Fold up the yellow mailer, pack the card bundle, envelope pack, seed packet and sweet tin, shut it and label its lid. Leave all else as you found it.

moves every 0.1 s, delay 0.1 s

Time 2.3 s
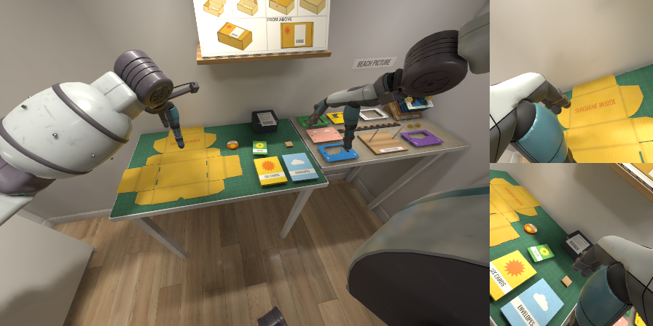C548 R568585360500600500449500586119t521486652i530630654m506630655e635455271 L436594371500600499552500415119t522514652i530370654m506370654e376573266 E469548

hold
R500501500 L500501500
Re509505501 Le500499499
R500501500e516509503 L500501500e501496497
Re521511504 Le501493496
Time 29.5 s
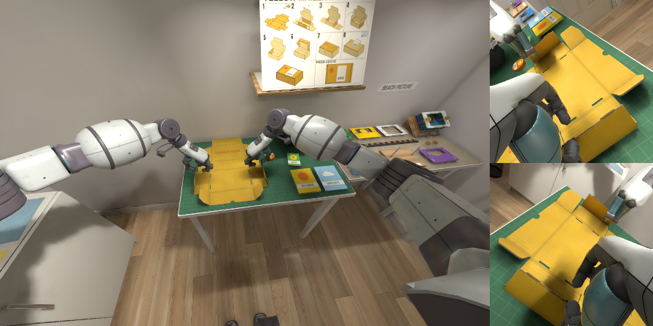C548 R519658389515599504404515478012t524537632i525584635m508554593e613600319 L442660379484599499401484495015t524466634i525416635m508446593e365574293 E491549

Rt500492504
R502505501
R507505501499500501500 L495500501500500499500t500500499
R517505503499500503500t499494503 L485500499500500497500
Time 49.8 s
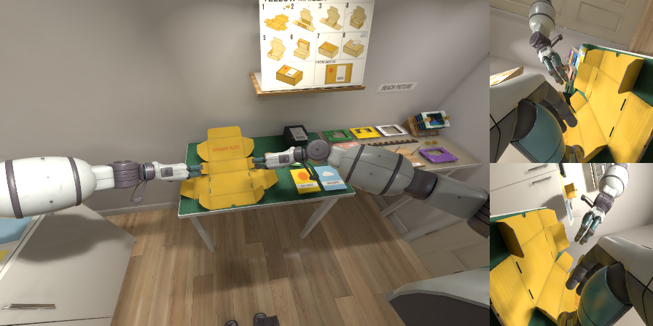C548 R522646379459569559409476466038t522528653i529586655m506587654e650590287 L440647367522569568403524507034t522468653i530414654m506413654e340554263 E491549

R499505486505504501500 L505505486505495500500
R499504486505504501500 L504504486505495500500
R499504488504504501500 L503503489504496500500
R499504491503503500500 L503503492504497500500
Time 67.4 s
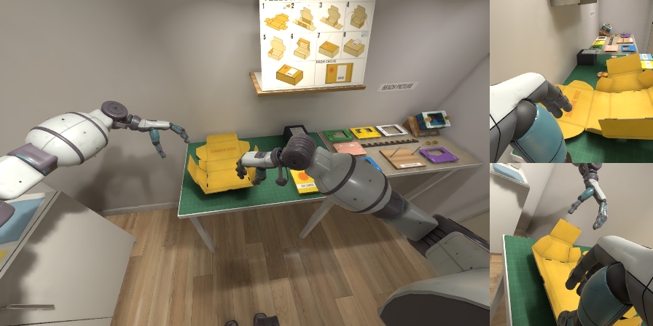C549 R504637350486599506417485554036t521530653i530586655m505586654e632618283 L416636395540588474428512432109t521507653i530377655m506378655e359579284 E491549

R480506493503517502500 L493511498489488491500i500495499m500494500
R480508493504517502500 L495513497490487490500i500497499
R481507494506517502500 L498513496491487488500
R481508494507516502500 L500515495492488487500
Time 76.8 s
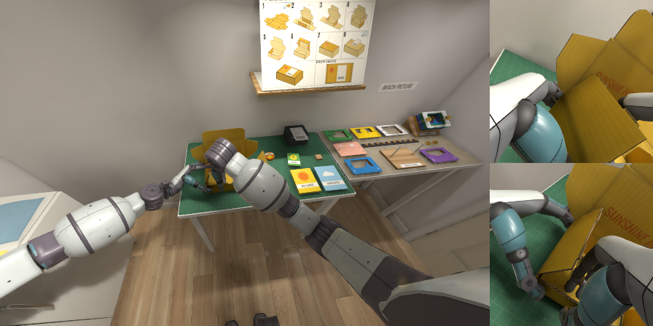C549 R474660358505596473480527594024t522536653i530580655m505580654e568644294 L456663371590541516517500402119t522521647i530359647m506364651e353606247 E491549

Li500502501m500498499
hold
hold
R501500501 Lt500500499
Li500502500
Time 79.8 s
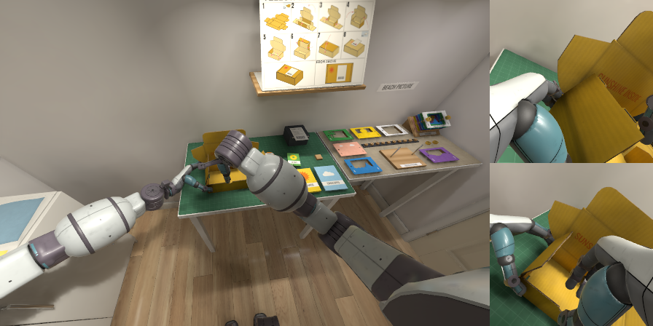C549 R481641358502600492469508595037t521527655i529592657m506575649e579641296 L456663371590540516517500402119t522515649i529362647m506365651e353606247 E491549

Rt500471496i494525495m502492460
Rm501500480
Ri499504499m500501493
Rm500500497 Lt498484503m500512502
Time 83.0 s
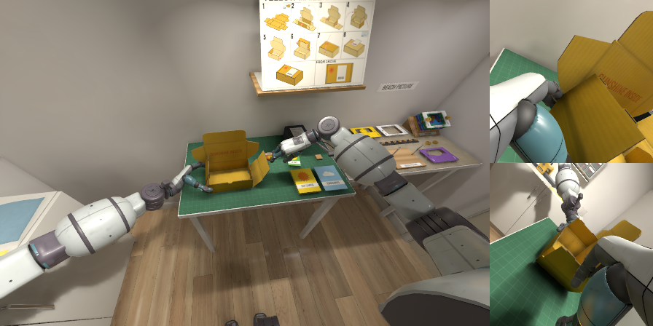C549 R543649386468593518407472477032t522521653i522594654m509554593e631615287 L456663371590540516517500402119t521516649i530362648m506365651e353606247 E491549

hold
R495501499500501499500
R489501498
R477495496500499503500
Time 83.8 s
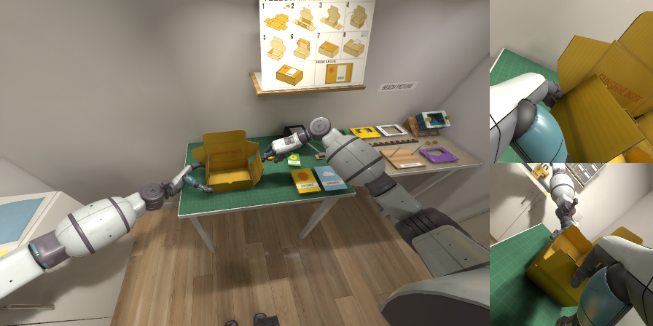C549 R529646384463591517408467477032t522521653i522594654m509554593e626619289 L456663371590540516517500402119t521516649i530361648m506366651e353606247 E491549

R461497493501500497500
R466502494502501495500
R472505494502503492500t500502500i500499500
R476509495502504487500t500503500i500498500 Lt500484503i499513504m500511502
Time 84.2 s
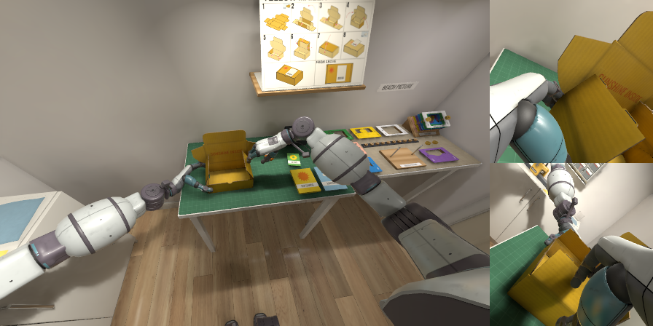C549 R513645381467593518407471477032t522521653i522593654m509554593e620621294 L456663371590540516517500402119t521516649i530361648m506366651e353607247 E491549

R478513495503504484500t500509499i500493499m500500497
R483516496503504484500t501517497i502485498m500499496
R488518496503503486500t501519496i502484497m500499496
R495518498502503489500t501518496i502483496m500500496
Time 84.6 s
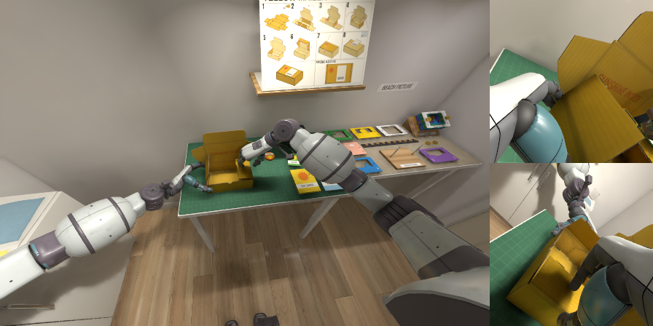C549 R505651379491597523402495483014t522534652i523583653m509554590e614619301 L456663371590540516517500402119t521515649i529362648m506365651e353607247 E491549

R499517499501502492500t501509498i501491498m500500496 Lt500489502i500509503m500509501
R501517499t502504500i500499500m500500496 L501500500t500496501i500503501m500503501
R501515500500500499500t502499501i499505502m500501497 L501500500t500501500i501500500m501500500
R501513500t502499501i499507502m500501499 Lt500501499m500500499
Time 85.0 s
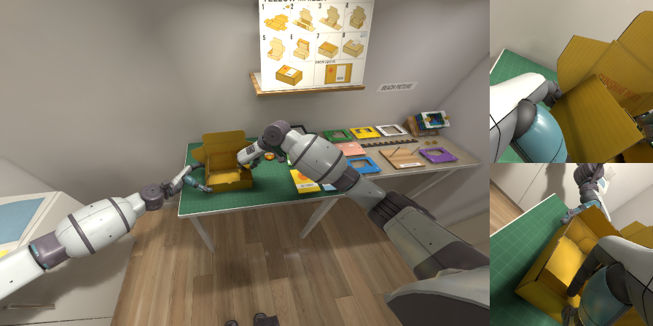C548 R505657379501597525401505485006t521537651i524574652m509553585e612620302 L456664371590541516518500402119t521515649i529360647m506364651e353607247 E491549

R501507501t501504500i500500501 L501499500t500501499i500501500m500500499
R502504500t500506500i500496500m500501499 Lt500500499i500500499m500500499
Rt499504500i500497500m500501497 Lt500501499
Rt499502500i500499500
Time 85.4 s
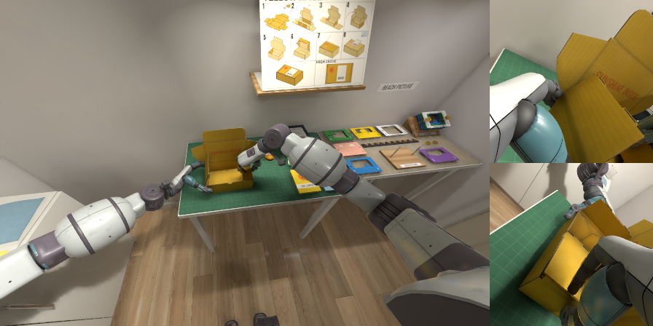C549 R505659379501597525401505485008t521538652i524578653m509555583e613620301 L456663371590541516518500402119t522518648i529359645m506362650e353606247 E491549

Rt500501500
Rt500500501i500501500m500499501
Rt500499501i500502501m500499503 Li500501501
R502502500499499504500t500504499i501496499m500499504 Lt499498501
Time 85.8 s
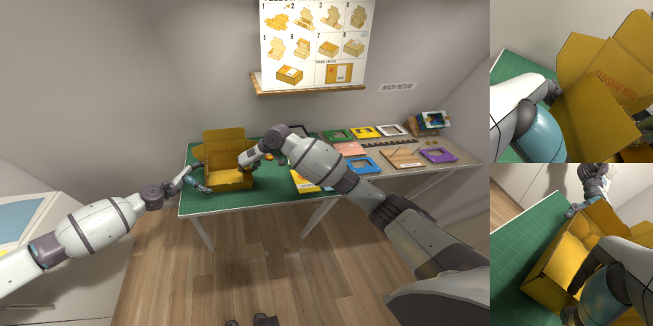C549 R505659379501597525401505485009t521537653i524578653m509555582e613620301 L456663371590541516518500402119t522520647i529358645m506361649e353606247 E491549

R504503501498497510500t501512496i502488497m500500502 Lm500502500
R506504501497496514500t501514496i502486496m500501499
R507504501497496516500t501513496i502487496m500501497 Li500502501
R507505501497496517500t501512497i501489497 L501500500t500496501
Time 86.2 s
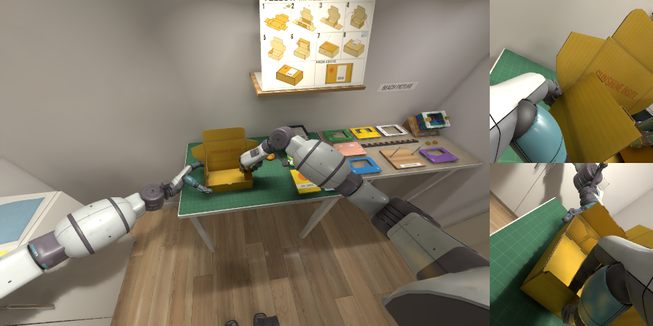C549 R506660379489597523402493482003t520541651i524574653m509555584e615622298 L456663371590541516518500402119t521520647i529358645m506362649e353606247 E491549

R507506502497496517500i502487496m500500498 Li500503501
R505509502498497513500t502511497i502485495m500500498 Lt500495501
R503513501499498506500t502507499i502487496m500500498 Lm500503501
R501516501t502504500i502489497m500501498
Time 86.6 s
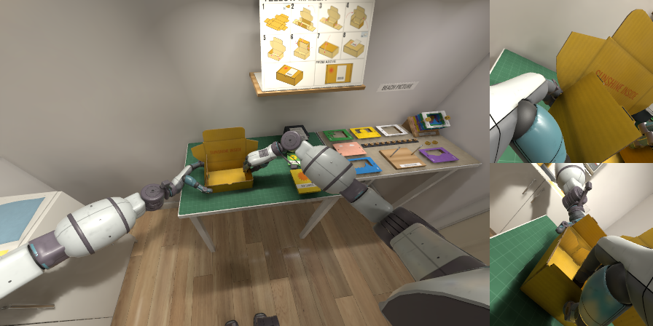C548 R507661380466592518407470477000t520546650i524576654m509555581e616626292 L456663371590541516518500402119t521519647i529358645m506361649e353606247 E491549

R500518500500500497500t501501501i501491498 Li500503502
R500516500500501495500t501499500i501493498m500500499
R500510501501502494500t502500500i500498499 Lt500496501i500504502
R500510501501502494500t502498500i500501500 Lm501504501
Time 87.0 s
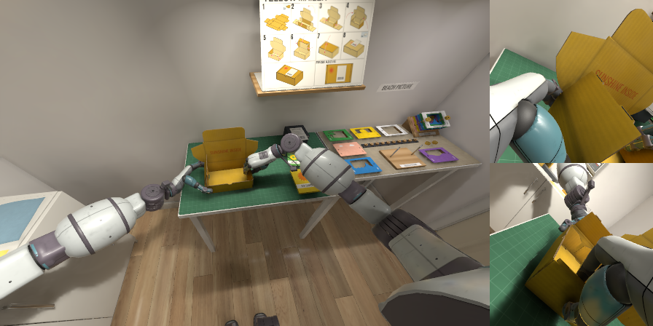C548 R507664380470593519406474478002t520543651i524574653m509556578e615626293 L456663371590540516518500402119t522518647i529357645m506361649e353607247 E491549

R500510501500501494500t502498501m500499503 Li500505502
R501508501500501494500t501503499i500496499m500499505 Lt499497501
R501503501500501495500t501511497i502488497 Li500505502
R501499501500501495500t502516495i503483495m500499503 Lm500504501
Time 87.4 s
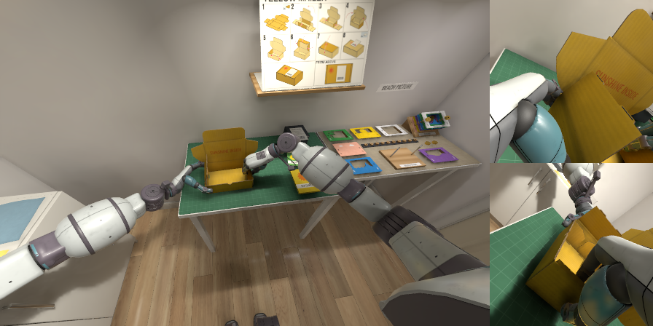C548 R507664380477595521404481479003t522542652i524575653m509556578e616625294 L456664371590541516518500402119t521518647i529358645m506362649e353606247 E491549

R500495501500501495500m500500501e503492507
R500493501501501497500t501515495i502486495
Rt501514496i502488496m500501499
Rt500510497i501493498
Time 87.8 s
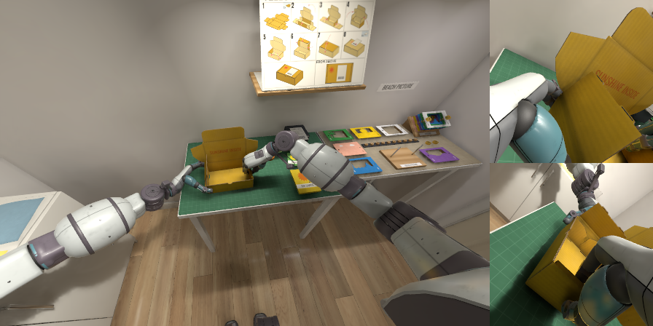C549 R508662380483596522403487481000t523546651i525570653m509555580e617622295 L456663371590540516518500402119t521518648i529359646m506362650e353606247 E491549

hold
Rt500506498i500495498 Li501504501
Rt500504499i500497499 Lt499498501
hold
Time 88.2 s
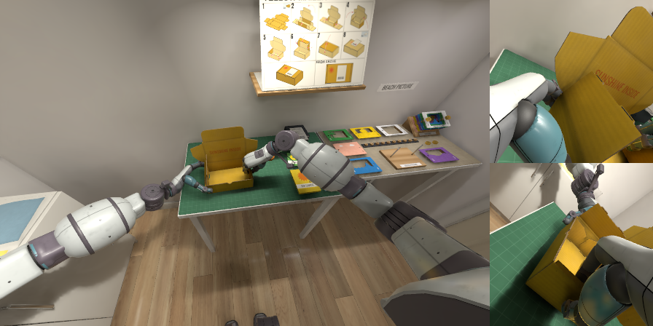C549 R508662380483596522403487481000t522546651i525571653m509556579e617622296 L456663371590540516518500402119t521518648i529359646m506362650e353606247 E491549

Rt500505499i501496499 Li501502502
hold
Rt500506498
R499503500i500495499 Li500503501
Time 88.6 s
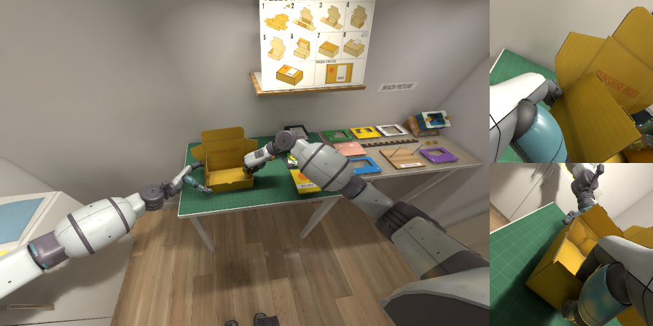C549 R508662380483596522403487481000t522545652i525571653m509556579e617622296 L456663371590540516518500402119t521519648i529359646m506363650e353606247 E491549

R499508500
R499512499
R500513499t501507498 Lt500496501i500502501
R500513499499500499500t501509498i501493498 Lm500503500
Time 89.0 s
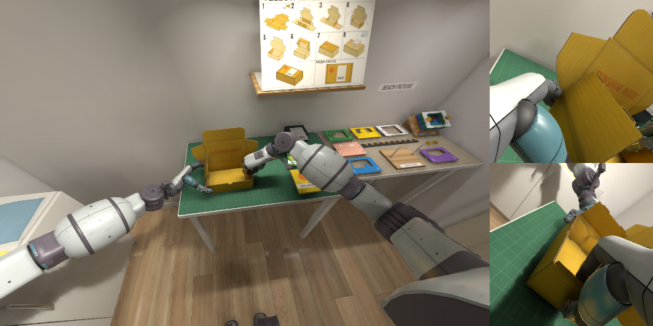C549 R507664380483596522403487481000t522545652i524570654m509556578e616623295 L456663371590540516518500402119t521519648i529360646m506363650e353606247 E491549

R500513499499500499500t501511497i502491497
Rt501513496i502489496
Rt501516495i502487495
Rt502518494i502485494
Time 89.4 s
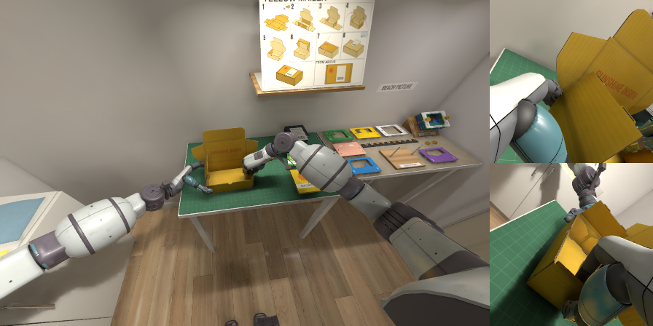C548 R507664380484596522403488481000t522545652i525570653m509557577e616623296 L456664371590540516518500402119t521518648i529359646m506362649e353606247 E491549

R501512499
R501514499t502515495i502487495
R501517499t502514496i502489496
R501519499t502513496 Lt499497500
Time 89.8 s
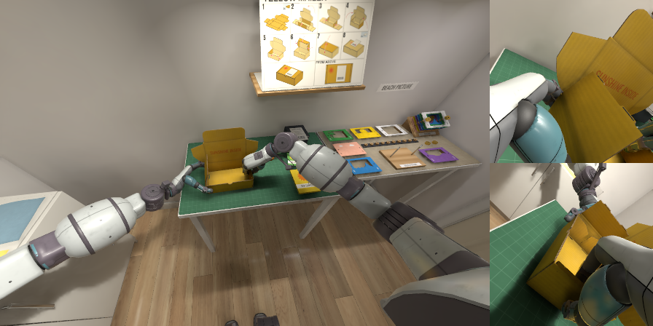C548 R507664380484596522403488481000t522545652i525569653m509557577e616623296 L456663371590540516518500402119t522518648i529359646m506362649e353606247 E491549

R501522499t502512496i502490496
R501524499t501512497i501491497 Lt499497500
R501526499t501512497
hold
